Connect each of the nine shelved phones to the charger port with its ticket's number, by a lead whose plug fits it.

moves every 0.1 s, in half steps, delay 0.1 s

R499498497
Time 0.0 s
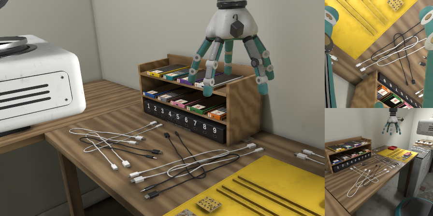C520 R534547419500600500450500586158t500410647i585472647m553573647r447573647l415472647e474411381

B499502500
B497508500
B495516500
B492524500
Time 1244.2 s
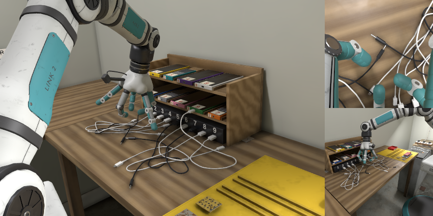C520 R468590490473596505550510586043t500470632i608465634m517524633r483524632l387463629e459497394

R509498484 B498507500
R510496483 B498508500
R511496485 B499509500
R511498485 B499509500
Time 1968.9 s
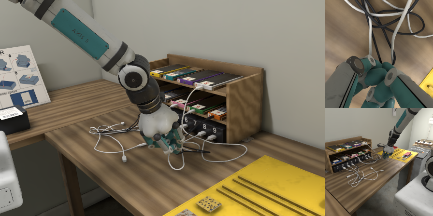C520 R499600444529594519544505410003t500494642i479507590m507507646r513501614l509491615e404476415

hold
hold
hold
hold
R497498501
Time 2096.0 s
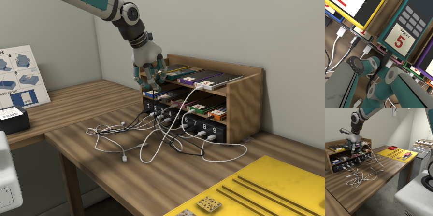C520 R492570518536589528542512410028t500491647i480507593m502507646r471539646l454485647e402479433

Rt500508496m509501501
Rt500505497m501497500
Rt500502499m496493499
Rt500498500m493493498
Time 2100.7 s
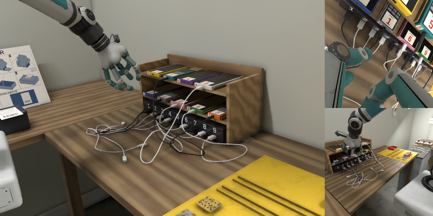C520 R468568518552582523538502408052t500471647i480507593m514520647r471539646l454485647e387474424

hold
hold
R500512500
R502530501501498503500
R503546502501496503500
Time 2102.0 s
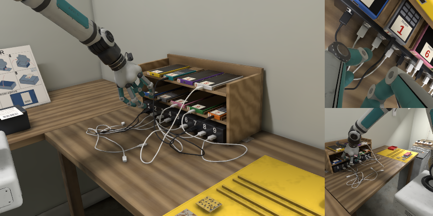C520 R479586524547584527543505410052t500471647i480507593m514520647r471539646l454485647e398479437

R523516508
R515514506
R508514502
R503510499
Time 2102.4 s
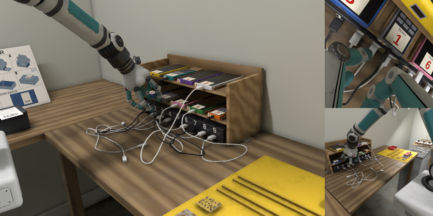C520 R484590526546585527543505410052t500471647i480507593m514520647r471539646l454485647e403482442

R501506498
R499502497
hold
hold
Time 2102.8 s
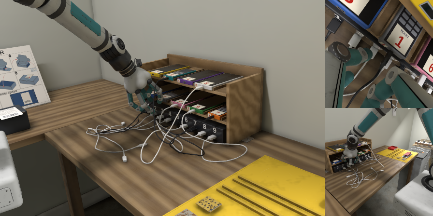C520 R484593527546584527543505410052t500471647i480507593m514520647r471539646l454485647e404482443

hold
Rt500510500m497495500
hold
Rm497496500
hold
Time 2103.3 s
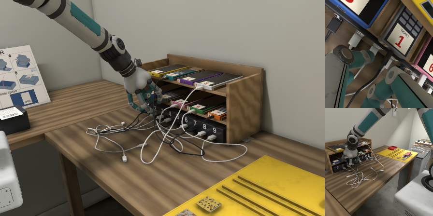C520 R484593526546584527543505410043t500480647i480507593m512516647r471539646l454485647e404482443

Rt500501500
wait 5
R500496496
hold
hold
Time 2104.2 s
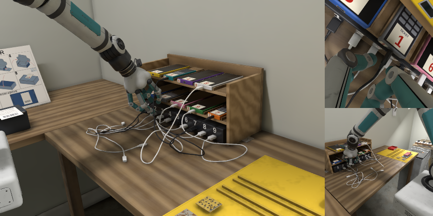C520 R485592526546584527543505410041t500482647i480507593m511515647r471539646l454485647e404482442

hold
Rt500510500m494492499
hold
Rm494492499
Rm497496500
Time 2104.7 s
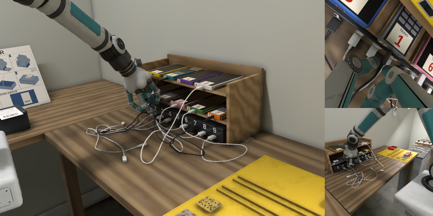C520 R484592526546584527543505410030t500490647i480507593m506508646r471539646l454485647e404482442

Rt500503499
Rt500504498m498496499
Rt500506498m497495499
Rt500507497m497494498
Rt500507496m497493496
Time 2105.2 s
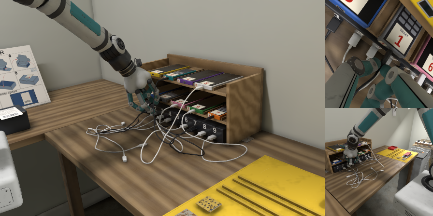C520 R484592526546584527543505410029t500491647i480507593m505508648r471539646l454485647e404482442

Rt500508495m497492494
Rt500508494m498493494
hold
hold
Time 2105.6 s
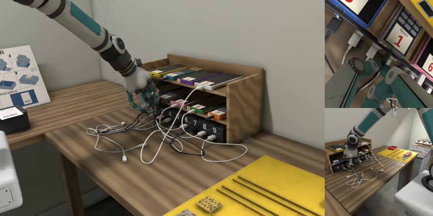C520 R484592526546584527543505410028t500492646i480507593m505508647r471539646l454485647e404482442

hold
R501498498
R503498499
R504496500
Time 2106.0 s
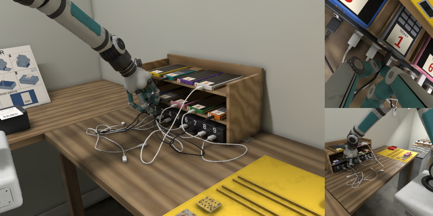C520 R485593526546584527543505410028t500493645i480507593m505509646r471539646l454485647e404482442

R503496502
hold
hold
R499498497
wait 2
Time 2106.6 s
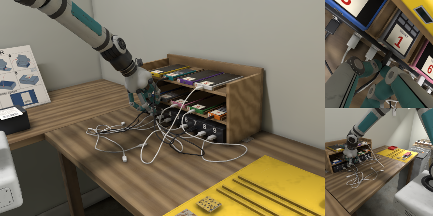C520 R485592527546584527543505410028t500493645i480507593m505509646r471539646l454485647e404483443

R501500498
hold
R500500500498500499500
R500502500
hold
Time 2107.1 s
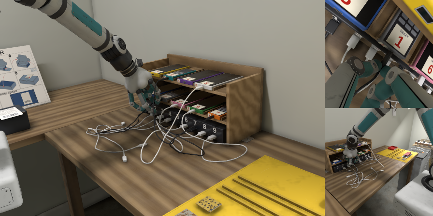C520 R485593527547584526543504410028t500493645i480507593m505509646r471539646l454485647e404483444

hold
R503500499
R503500502
R505500503500498500500
R507502504t500497503m501496501
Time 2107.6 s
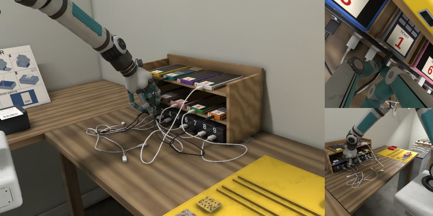C520 R485593527547584526543504410028t500493645i480507593m504509646r471539646l454485647e405483444

R509502505501498498500t500496504m501492500
R509502505t500495505m501488498
R507500504m504486497
Rt500501499m505486495
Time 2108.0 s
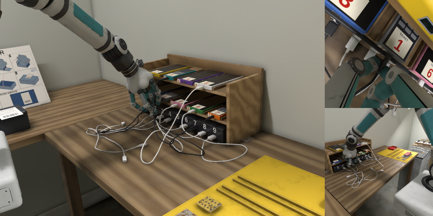C520 R487593528547584527545504411030t500489649i480507593m504508648r471539646l454485647e405484444

R497494498t500503497m504488494
R493492496t500503497m506494497
R491492495500500500500t500504496m506499498
R491494495500502500500t500506495m503502499
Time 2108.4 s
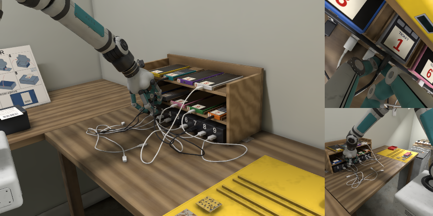C520 R487593528547584527544504410029t500490648i480507593m508504647r471539646l454485647e405484444

R493496496t500506495m496504498
Rt500504497m490504497
Rt500500501m485503497
Rt500497504m490500499
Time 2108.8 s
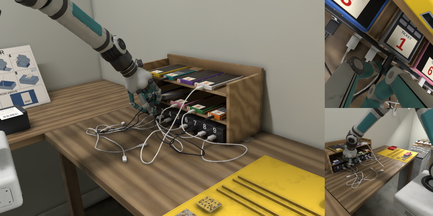C520 R485593527547584526544504410027t500496643i480507593m507508646r471539646l454485647e404483444

Rt500496504m499497501
Rt500495504m505496502
Rt500498501m507497501
R499500497t500500499m509496501
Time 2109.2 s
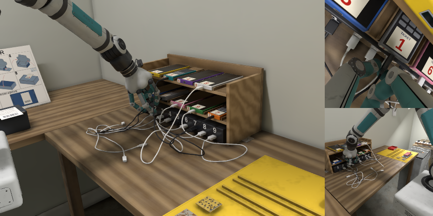C520 R486593527547584526544504410028t500491648i480507593m502508646r471539646l454485647e404483444

R501502498m510496501
R501502498m510496501
R500502500m506498500
R498502499m498500499
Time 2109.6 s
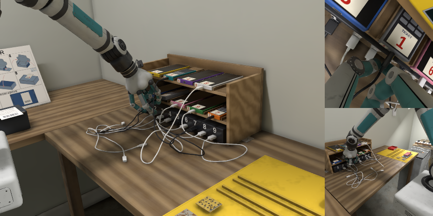C520 R486594527547584526544504410030t500492646i480507593m511505648r471539646l454485647e405483444

Rm491502498
R499502497m484503496
Rm482502495
Rm491500497
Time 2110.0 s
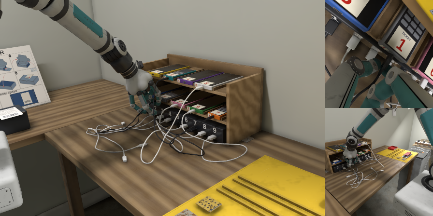C520 R486595527547584526544504410028t500492646i480507593m504508646r471539646l454485647e405484444

Rm504498501
Rm510498503
hold
Rt500491500m509506501
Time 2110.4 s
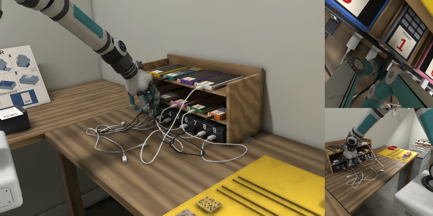C520 R486595527547584526544504410027t500492646i480507593m500507645r471539646l454485647e405484445

Rt500488500m508507501
Rm507508501
Rm505506501
Rm503504500
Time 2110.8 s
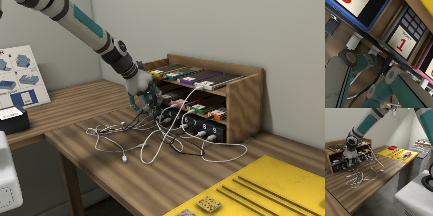C520 R486595527547584526544504410039t500481646i480507593m509512646r471539646l454485647e405484445

hold
hold
hold
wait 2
R498494495502502505500
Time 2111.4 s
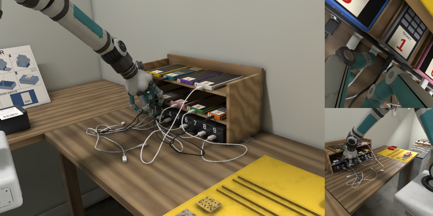C520 R486595527547584526544504410044t500480646i480507593m512516646r471539646l454485647e405484445

R497488494501502510500
R497486494500500512500
R497488494500500512500
R498492495
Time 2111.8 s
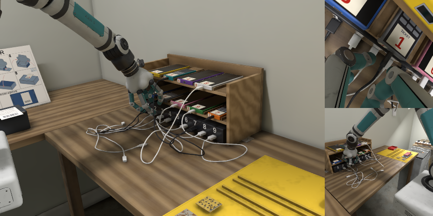C520 R485593527541587526543507410044t500480646i480507593m512516646r471539646l454485647e405483443

R499494497501500503500
hold
hold
R499498497502500501500
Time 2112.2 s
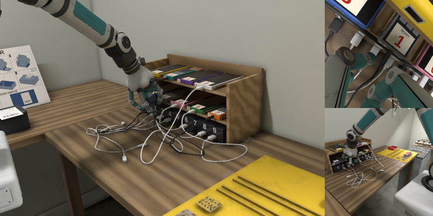C520 R485592526539588526542508410044t500480646i480507593m512516646r471539646l454485647e405483443

R499498497503500502500
R499498497505500503500
hold
R499498497502500501500
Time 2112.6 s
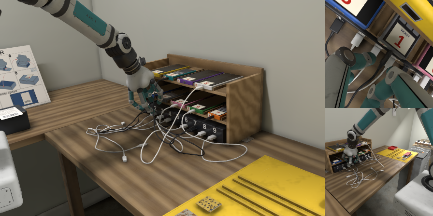C520 R485592526538588528542511410044t500480646i480507593m512516646r471539646l454485647e406483442

hold
hold
Rt500512500m494492499
hold
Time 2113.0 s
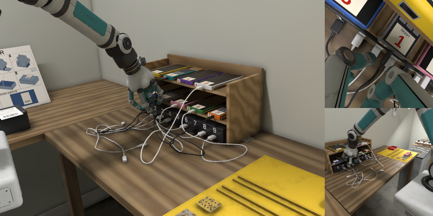C520 R485592526538588529542511410043t500480647i480507593m512516646r471539646l454485647e406483442

Rt500510500m494492499
Rm496495500
Rt500503499
Rt500504498m497496500
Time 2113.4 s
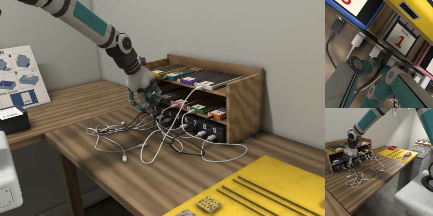C520 R485592526538588529542511410030t500491647i480507593m506509647r471539646l454485647e406483442

Rt500505498m497494500
Rt500506497m497493498
Rt500507497m496491497
Rt500507496m497491494
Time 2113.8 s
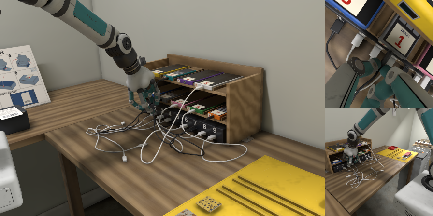C520 R485592526538588529542511410028t500491647i480507593m505508649r471539646l454485647e406483442

Rt500508495m499493495
hold
hold
R502498501
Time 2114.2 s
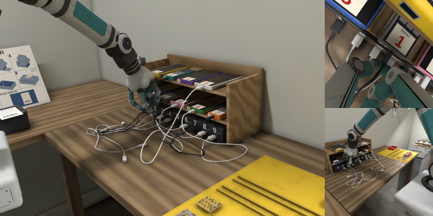C520 R485592527538588529542511410028t500493646i480507593m505508648r471539646l454485647e406483442

R503498502502498501500
R505498503
R507498504500498500500
R507498504
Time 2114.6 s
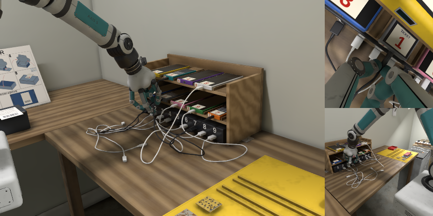C520 R486593527537588529543512410028t500493646i480507593m504509648r471539646l454485647e406483443

R508496507
Rt500498501m502496499
Rt500497502m503493498
R503496499t500495503m505490497
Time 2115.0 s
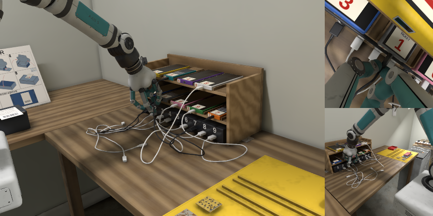C520 R486593528537588529543512410028t500493646i480507593m503510647r471539646l454485647e407484443

R500496496t500496503m506488496
R497498496m507486495
R496496495501502498500t500503499m507487496
hold
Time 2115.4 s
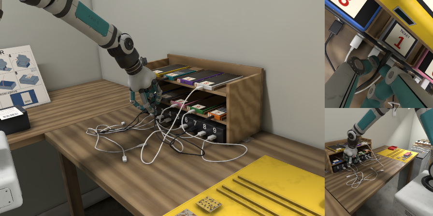C520 R486593527537588529543511410030t500488649i480507593m506505646r471539646l454485647e407483443

hold
hold
R499496502502500501500
R498498499
R498500499
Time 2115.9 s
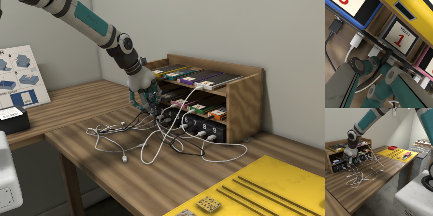C520 R486593526537588529542512410030t500489649i480507593m508504646r471539646l454485647e406483443

R499500497
hold
hold
Rt500491500m506508501
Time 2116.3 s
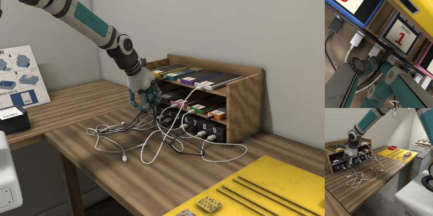C520 R485593526537588529542512410030t500489649i480507593m509502646r471539646l454485647e406483442

Rt500486499
Rt500486498m506508501
Rt500483499m506508500
Rt500491500m504510500
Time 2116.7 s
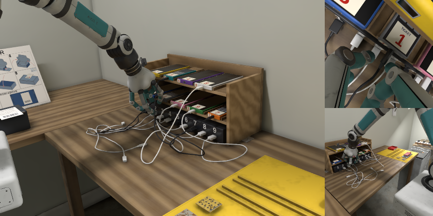C520 R485593526537588529542512410047t500473647i480507593m515510646r471539646l454485647e406483443

Rt500497500m501509500
Rt500502499m499506500
Rt500503499m498503500
hold
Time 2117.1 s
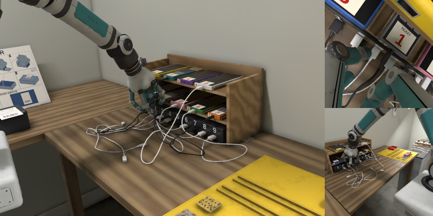C520 R485593526537588529542512410052t500471647i480507593m515519646r471539646l454485647e406483442

hold
R494490494
R489482491
R481474485500498500500
R471468482500492500500
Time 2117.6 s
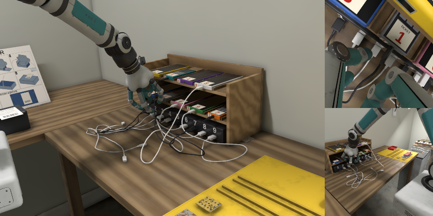C520 R484591525537588529542512410052t500471647i480507593m515519646r471539646l454485647e405482441

R459468479502484501500
R449472476503478502500
R443474475503474504500
R442476477503474504500
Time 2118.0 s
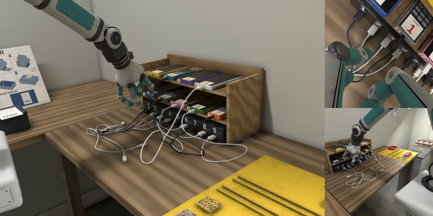C520 R472584520531588536556514418052t500471647i480507593m515519646r471539646l454485647e396477431

R453482481503478504500
R467486486501484503500
R484492491
R496496495499496502500
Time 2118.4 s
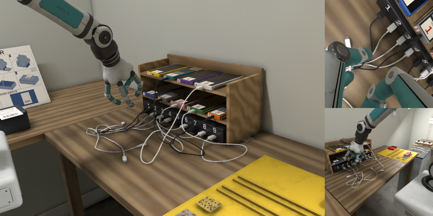C520 R465581518525588540565515425052t500471647i480507593m515519646r471539646l454485647e392475426

hold
hold
R496502500499494502500t500489499i511496526m501503493r501499500l473491501
R489508499496486503500t500490494i562480559m503505487r503496500l434479482
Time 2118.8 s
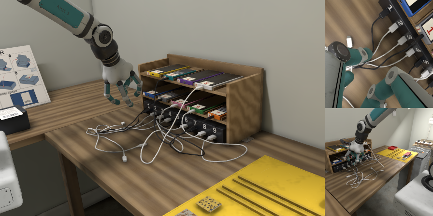C520 R465581518524589540566515427052t500471647i480507594m515519646r471539646l453485647e392475426

R484516500494476503500t500496490i624460538m503505488r505493496
R479522500493470505500t500504488i622461508r506491492l460487481
R478524502491468504500t500504493i583473479r507491488
R477524501489468503500r506492490
